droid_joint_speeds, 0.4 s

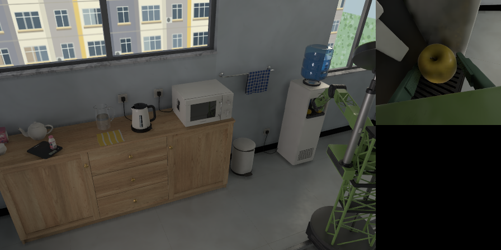R joints 1 79 58 73 -28 -52, 1260 -127 56, 69 -46 -56, -55 -83 0, 81. Torso joints 685. Base. Camera -1728 1230 1568, 86 3 -51, 4 -100 1

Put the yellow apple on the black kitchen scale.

[0.00, 0.00, 0.00, 0.00, 0.00, 0.00, 0.39, 0.000, 0.000, 0.000, 0.000]
